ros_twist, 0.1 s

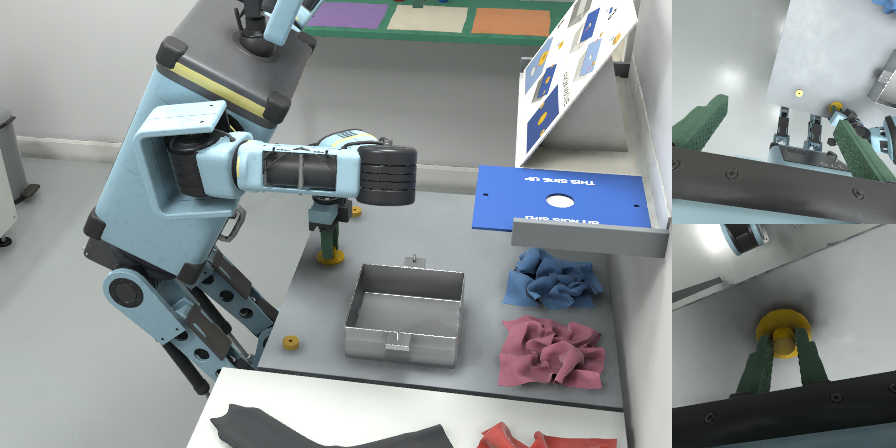R 259 -67 27, 1 0 -100, 18 98 0, 24. L 415 201 477, 0 0 -100, 0 -100 0, 110. Base. Camera 498 -1561 1041, -13 84 -53, 99 13 -2

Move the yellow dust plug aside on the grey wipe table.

right_twist: {linear: {x: 0.000, y: 0.000, z: 0.000}, angular: {x: 0.00, y: 0.00, z: 0.00}}
right_gripper: {position: 0.042}
left_twist: {linear: {x: 0.000, y: 0.000, z: 0.000}, angular: {x: 0.00, y: 0.00, z: 0.00}}
left_gripper: {position: 0.110}
cmd_vel: {linear: {x: 0.000, y: 0.000}, angular: {z: 0.00}}
